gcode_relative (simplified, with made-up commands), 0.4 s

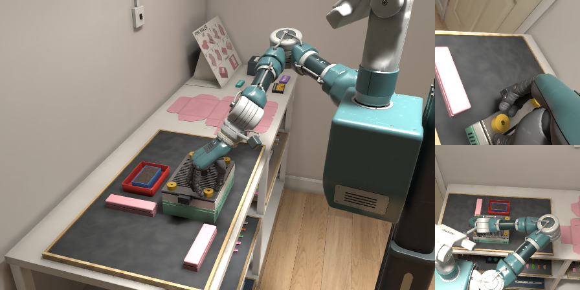R 408 25 114, 0 -1 -100, 72 69 -1, 30, tips 14 23 125, 24 69 126, 6 68 125, -10 41 57, -22 41 52. Base. Camera 21 855 743, 35 -81 -48, -91 -41 2

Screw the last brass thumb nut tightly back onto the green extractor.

G91 G1 X-1.3 Y0.7 Z-1.0 A-0.2 B0.4 C27.2 S40.1
M100 (thumb) 0.6 0.4 0.1
M100 (index) 0.1 1.5 0.0
M100 (middle) 0.0 1.7 0.0
M100 (ring) 0.1 -0.9 4.9
M100 (little) 0.5 -0.3 3.2
